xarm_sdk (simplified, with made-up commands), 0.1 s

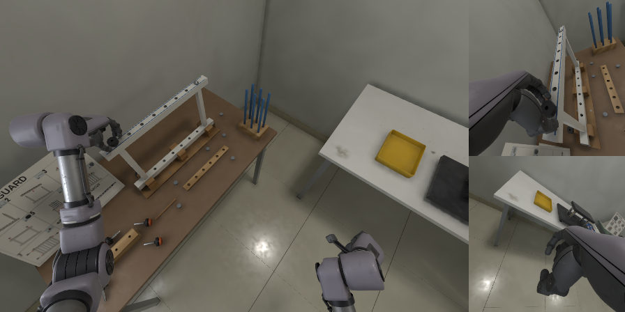R 261 -379 205, 0 0 -100, 42 -91 0, 17, tips 15 24 109, 23 69 110, 5 44 74, -11 40 66, -27 37 60. L 647 345 364, 1 -1 -100, -97 26 -1, 43, tips 15 -18 124, 23 -76 125, 5 -76 125, -11 -39 63, -27 -38 58. Base. Head -6 60. Camera 226 -7 923, 50 -6 -87, -11 -99 0
right.set_servo_cartesian([261.4, -379.0, 204.8, 179.9, -0.1, 24.9])
right.set_gripper_position(151)
right.move_thumb(15.2, 24.1, 108.5)
right.move_index(22.9, 68.6, 109.7)
right.move_middle(5.0, 43.6, 73.9)
right.move_ring(-11.3, 40.0, 66.1)
right.move_little(-27.0, 37.4, 59.7)
left.set_servo_cartesian([647.3, 345.3, 363.6, -179.5, -0.2, -105.2])
left.set_gripper_position(378)
left.move_thumb(14.8, -17.9, 123.9)
left.move_index(23.1, -75.6, 125.0)
left.move_middle(5.0, -75.6, 125.0)
left.move_ring(-11.3, -39.4, 62.9)
left.move_little(-27.2, -38.1, 57.6)
base.move(0.0, 0.0, 0.0)
head.move(-6.4, 59.9)

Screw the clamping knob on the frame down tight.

right.set_servo_cartesian([261.6, -379.2, 204.8, 179.9, -0.1, 24.9])
right.set_gripper_position(153)
right.move_thumb(15.1, 24.2, 108.5)
right.move_index(23.0, 67.9, 109.6)
right.move_middle(5.0, 44.0, 74.2)
right.move_ring(-11.3, 39.9, 66.2)
left.set_servo_cartesian([648.3, 345.3, 363.6, -179.5, -0.2, -77.2])
left.set_gripper_position(370)
left.move_thumb(15.0, -18.3, 123.8)
left.move_index(22.9, -74.8, 125.6)
left.move_middle(5.0, -74.3, 125.0)
left.move_ring(-11.5, -39.6, 65.3)
left.move_little(-27.2, -37.8, 59.1)
base.move(0.1, 0.2, 0.0)
